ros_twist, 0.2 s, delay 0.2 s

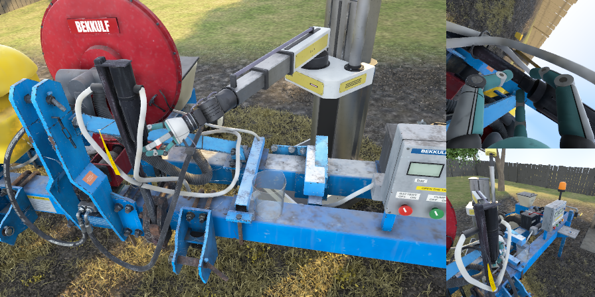R 1000 238 320, 96 -10 -25, 25 -3 97, 38, tips 0 -24 145, 24 12 146, -26 14 147. Camera 1195 1146 925, -38 -72 -58, -85 52 -9

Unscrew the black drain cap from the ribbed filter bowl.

twist: {linear: {x: -0.001, y: -0.005, z: 0.006}, angular: {x: 0.00, y: -0.01, z: 0.45}}
gripper: {position: 0.040}
thumb: {thumb_x: 0.000, thumb_y: -0.006, thumb_z: 0.003}
index: {index_x: 0.000, index_y: 0.000, index_z: 0.000}
middle: {middle_x: 0.000, middle_y: 0.000, middle_z: 0.000}
